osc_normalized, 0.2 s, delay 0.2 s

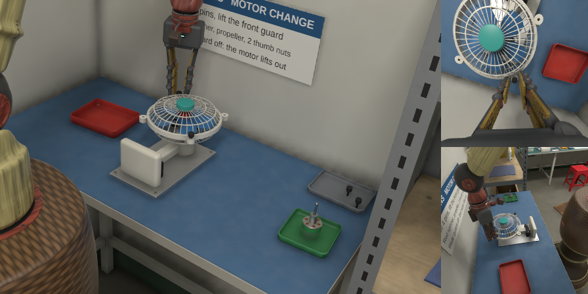R 635 201 932, -2 1 -100, -56 83 2, 22. Base. Camera -216 -705 1565, 63 56 -54, 70 -71 9

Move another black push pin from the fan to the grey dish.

[0.000, 0.003, 0.000, 0.000, 0.000, 0.000, 1.00, 0.000, 0.000, 0.000]
